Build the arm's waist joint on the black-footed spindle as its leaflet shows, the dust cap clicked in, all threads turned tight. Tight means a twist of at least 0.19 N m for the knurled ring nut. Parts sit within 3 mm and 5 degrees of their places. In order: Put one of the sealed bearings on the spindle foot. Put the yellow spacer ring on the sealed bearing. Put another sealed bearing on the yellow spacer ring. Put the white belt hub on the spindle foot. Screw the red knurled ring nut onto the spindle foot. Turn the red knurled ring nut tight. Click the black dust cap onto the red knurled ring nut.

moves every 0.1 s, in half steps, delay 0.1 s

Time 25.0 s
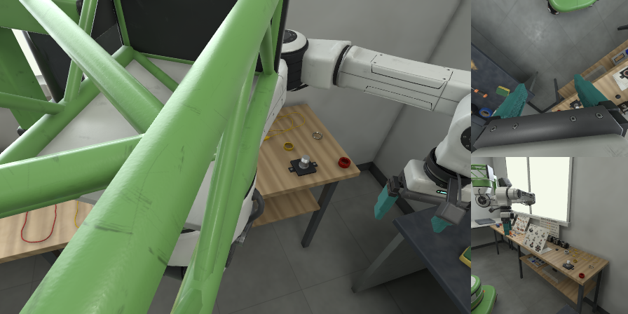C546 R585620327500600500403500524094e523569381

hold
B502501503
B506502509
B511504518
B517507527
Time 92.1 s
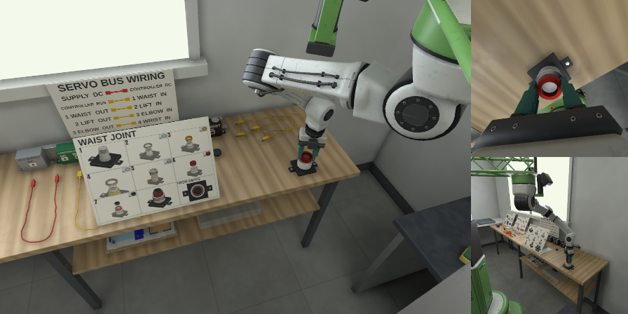C546 R577710452500600500599500484045e521598421

hold
hold
R501500499500500500500
R500498500
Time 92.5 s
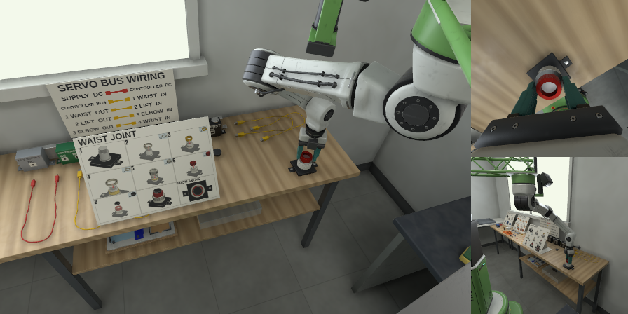C546 R577710452500600500599500483054e521598421

hold
hold
R500500500
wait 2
R500500500500470500500e497502497
R500500500500438500500
R500498500500414500500
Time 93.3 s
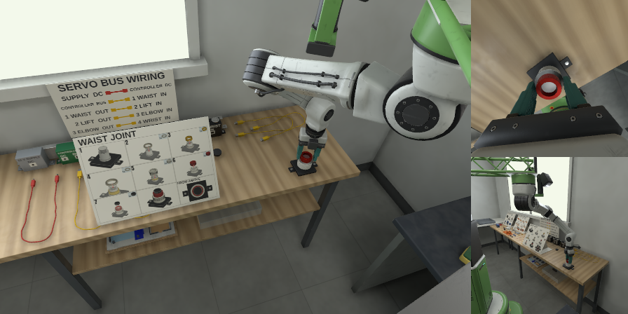C546 R577710452500600500600500491054e521599421

R500498500500400500500
R500500500500394500500
R499500499500394500500e493528475
R499500499500394500500
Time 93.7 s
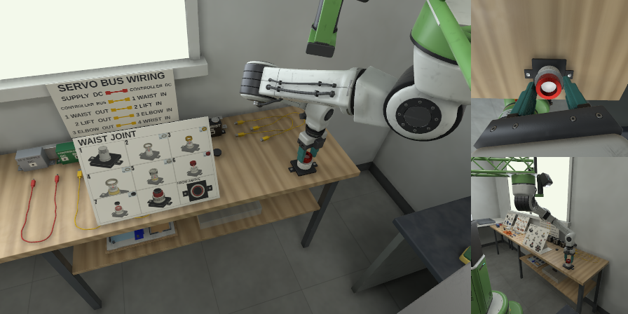C546 R577710452500600499582500558054e519605415

R500500500500394500500
R500500500499396501500
R500500500499396501500
R501500499500394503500
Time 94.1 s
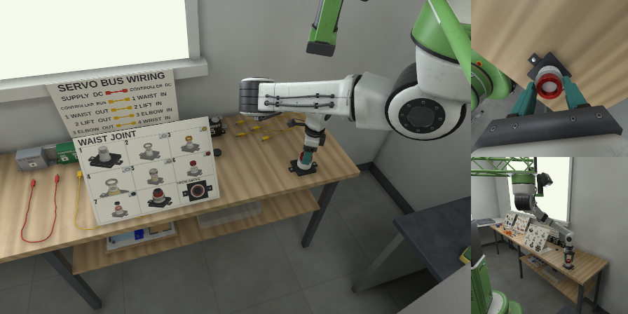C546 R577710452501600499517501598054e518612409

R501500499501394501500e501536472
R500498500500394500500
R500498500500394500500
R500500500499394501500
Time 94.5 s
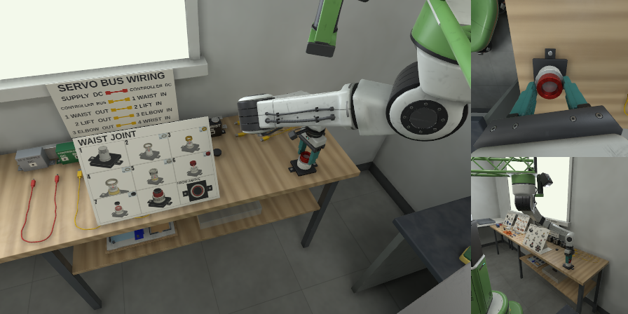C546 R577710452500600500443501582054e518620402

R500500500499394501500
R500500500500394500500e515542465
R501500499501394501500
R500500500501394501500
